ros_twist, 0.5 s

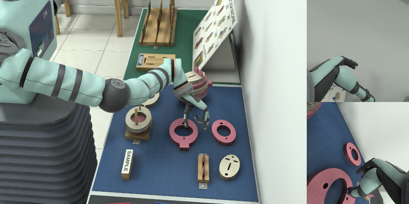R 560 -29 46, -8 -40 -91, 98 -20 0, 29, tips 12 11 104, 13 68 105, 5 37 62. L 459 308 516, 29 -85 -44, -95 -25 -17, 81, tips 13 10 103, 18 -89 104, 3 -89 105. Base. Camera 520 -980 877, -8 79 -61, 100 9 -2

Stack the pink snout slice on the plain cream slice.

right_twist: {linear: {x: 0.000, y: 0.001, z: -0.051}, angular: {x: 0.00, y: 0.00, z: 0.00}}
right_gripper: {position: 0.018}
right_thumb: {thumb_x: 0.000, thumb_y: 0.017, thumb_z: -0.002}
right_index: {index_x: 0.000, index_y: -0.019, index_z: -0.002}
right_middle: {middle_x: 0.000, middle_y: 0.000, middle_z: 0.000}
left_twist: {linear: {x: 0.000, y: 0.000, z: 0.000}, angular: {x: 0.00, y: 0.00, z: 0.00}}
left_gripper: {position: 0.081}
left_thumb: {thumb_x: 0.000, thumb_y: 0.000, thumb_z: 0.000}
left_index: {index_x: 0.000, index_y: 0.000, index_z: 0.000}
left_middle: {middle_x: 0.000, middle_y: 0.000, middle_z: 0.000}
cmd_vel: {linear: {x: 0.000, y: 0.000}, angular: {z: 0.000}}
